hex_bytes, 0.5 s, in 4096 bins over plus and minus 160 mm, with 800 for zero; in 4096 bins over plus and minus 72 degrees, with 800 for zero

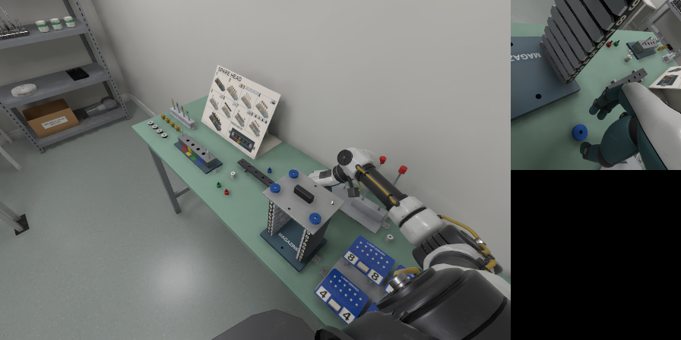R 208 661 503, -1 100 0, -96 -1 29, 42, tips 15 18 125, 24 75 126, 6 76 125, -10 40 66, -22 39 60. Base. Head -28 45. Camera 713, 0 71 70, 100 0 0

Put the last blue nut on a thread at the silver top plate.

80780C99E80C7FD8008EF800800800800800800800800800800800800800800800800800800800800
